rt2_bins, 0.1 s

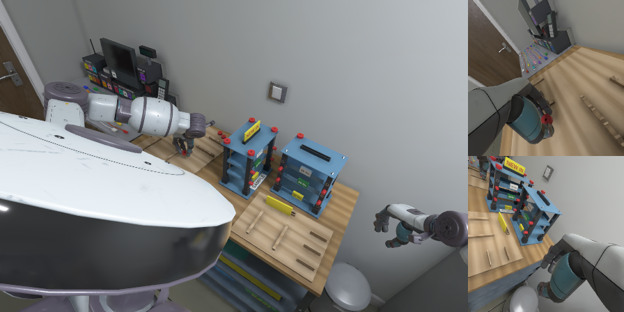R 732 -244 197, 1 0 -100, 67 74 1, 31, tips 22 32 153, 33 84 154, 9 83 154. L 565 626 67, 0 0 -100, 14 -99 0, 19, tips 22 -36 153, 34 -76 154, 9 -76 154. Base. Camera 68 -180 890, 54 51 -67, 72 -69 5

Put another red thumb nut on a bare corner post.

0 128 128 128 128 128 128 189 128 128 128 128 128 128 128 128 128 126 119 138 128 128 130 245 128 128 128 128 128 128 128 128 128 128 128 128
